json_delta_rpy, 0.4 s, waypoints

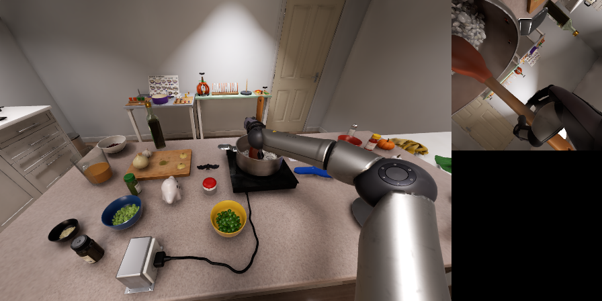R 718 -212 1180, 67 -72 -18, 73 68 -1, 7, tips 14 25 91, 15 51 91, 5 38 53, -8 37 47. Base. Head -6 35. Camera 139 -11 1464, 81 -8 -58, -10 -99 0

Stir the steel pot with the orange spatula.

{"arm": {"position": {"x": 0.0, "y": 0.2, "z": 0.0}, "grip": 0.00, "thumb": {"thumb_x": 3.4, "thumb_y": 23.5, "thumb_z": -13.3}, "index": {"index_x": 6.0, "index_y": -22.0, "index_z": -16.0}, "middle": {"middle_x": 0.0, "middle_y": 0.1, "middle_z": 0.0}, "ring": {"ring_x": 0.0, "ring_y": 0.1, "ring_z": 0.0}}, "base": {"forward": -0.2, "left": -0.1, "turn_left": 0.0}}
